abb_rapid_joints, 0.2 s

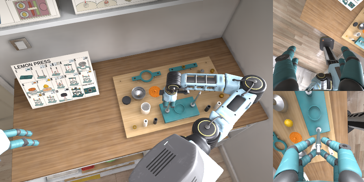R joints 77 99 -90 136 -98 80 81, 313 -352 1048, 0 -1 -100, -73 68 -1, 13, tips 19 -15 129, 19 14 130, -19 9 129, -19 -10 128. L joints 160 35 -129 72 -42 115 -61, 411 261 1467, 0 0 -100, 0 -100 0, 112, tips 19 66 131, 19 -66 131, -19 -66 131, -19 66 131. Torso joints 833. Base. Camera 98 81 2047, 33 -32 -89, -69 -72 0
T_ROB_R: MoveAbsJ [77.2,98.8,-89.6,135.9,-97.9,80.2,81.0], vmax, fine, tool0;
T_ROB_R: g_MoveTo 12.6;
T_ROB_R: Set_thumb [18.6,-14.6,129.5];
T_ROB_R: Set_index [18.6,14.2,129.5];
T_ROB_R: Set_middle [-18.6,9.0,128.6];
T_ROB_R: Set_ring [-18.6,-9.8,128.5];
T_ROB_L: MoveAbsJ [160.0,34.7,-128.6,72.3,-41.8,115.3,-60.9], vmax, fine, tool0;
T_ROB_L: g_MoveTo 111.7;
T_ROB_L: Set_thumb [18.6,66.1,131.1];
T_ROB_L: Set_index [18.6,-66.1,131.0];
T_ROB_L: Set_middle [-18.6,-66.1,131.0];
T_ROB_L: Set_ring [-18.6,66.1,131.0];
Set_torso [833.3];
Set_base [0.0,0.0,0.0];

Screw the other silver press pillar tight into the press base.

T_ROB_R: MoveAbsJ [78.6,100.7,-91.7,138.8,-98.7,79.8,40.0], vmax, fine, tool0;
T_ROB_R: g_MoveTo 14.4;
T_ROB_R: Set_thumb [18.7,-15.7,130.0];
T_ROB_R: Set_index [18.6,16.2,130.0];
T_ROB_R: Set_middle [-18.6,13.5,129.1];
T_ROB_R: Set_ring [-18.6,-14.3,129.0];
T_ROB_L: MoveAbsJ [160.0,34.8,-128.7,72.4,-41.8,115.3,-60.9], vmax, fine, tool0;
Set_base [0.1,0.1,0.0];
